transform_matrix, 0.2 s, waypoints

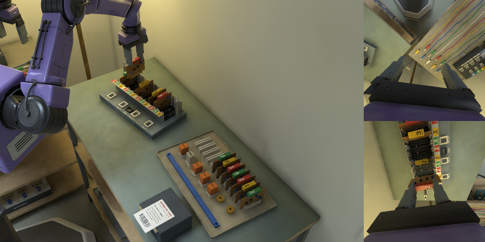R 592 -211 192, 0 0 -100, -93 37 0, 43. L 443 217 266, 0 0 -100, 0 100 0, 94. Base. Camera -435 -858 1018, 66 29 -69, 40 -91 0
right matrix: -0.372 -0.928 0.001 0.592 -0.928 0.372 0.000 -0.211 -0.001 0.000 -1.000 0.192; gripper: 0.043
left matrix: -1.000 -0.001 0.000 0.443 -0.001 1.000 0.000 0.217 0.000 0.000 -1.000 0.266; gripper: 0.094
base: 0.000 0.000 0.000

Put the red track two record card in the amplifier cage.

right matrix: -0.372 -0.928 0.000 0.592 -0.928 0.372 0.000 -0.212 0.000 0.000 -1.000 0.152; gripper: 0.030
